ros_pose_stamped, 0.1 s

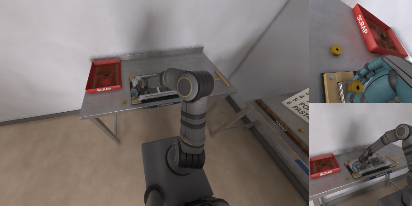R 510 181 39, 0 1 -100, 77 64 0, 20, tips 13 23 104, 20 54 106, 6 56 105. Base. Head -12 54. Camera 11 145 629, 57 -12 -81, -20 -98 0
pose: {position: {x: 0.5098, y: 0.1809, z: 0.0390}, orientation: {x: -0.425, y: -0.905, z: -0.003, w: 0.003}}
gripper: {position: 0.0195}
thumb: {thumb_x: 0.0129, thumb_y: 0.0232, thumb_z: 0.1041}
index: {index_x: 0.0201, index_y: 0.0542, index_z: 0.1056}
middle: {middle_x: 0.0056, middle_y: 0.0565, middle_z: 0.1050}
base: {forward: 0.0000, left: 0.0000, turn_left: 0.000}
head: {pan: -0.202, tilt: 0.950}

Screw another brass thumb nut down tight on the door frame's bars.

pose: {position: {x: 0.5118, y: 0.1852, z: 0.0386}, orientation: {x: -0.422, y: -0.907, z: 0.000, w: 0.002}}
gripper: {position: 0.0052}
thumb: {thumb_x: 0.0129, thumb_y: 0.0252, thumb_z: 0.1036}
index: {index_x: 0.0201, index_y: 0.0522, index_z: 0.1051}
middle: {middle_x: 0.0056, middle_y: 0.0540, middle_z: 0.1045}
base: {forward: 0.0000, left: -0.0001, turn_left: 0.000}
head: {pan: -0.203, tilt: 0.949}
